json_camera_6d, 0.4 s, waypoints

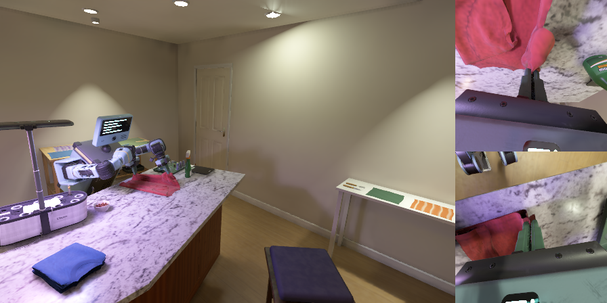R -746 172 1861, 4 90 44, 34 -43 84, 4. L -450 157 1754, 34 90 28, 33 -39 86, 3. Base. Camera 727, 5 -97 -25
{"right": {"position": [-0.746, 0.172, 1.861], "rotation": [-0.938, -0.122, 0.323, 0.344, -0.428, 0.836], "gripper": 0.004}, "left": {"position": [-0.450, 0.157, 1.754], "rotation": [-0.879, 0.202, 0.433, 0.333, -0.392, 0.858], "gripper": 0.003}, "base": [0.000, 0.000, 0.000]}

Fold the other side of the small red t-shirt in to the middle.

{"right": {"position": [-0.750, 0.176, 1.852], "rotation": [-0.938, -0.128, 0.321, 0.340, -0.512, 0.789], "gripper": 0.003}, "left": {"position": [-0.461, 0.176, 1.717], "rotation": [-0.773, 0.154, 0.615, 0.509, -0.428, 0.747], "gripper": 0.000}, "base": [0.000, 0.000, 0.000]}
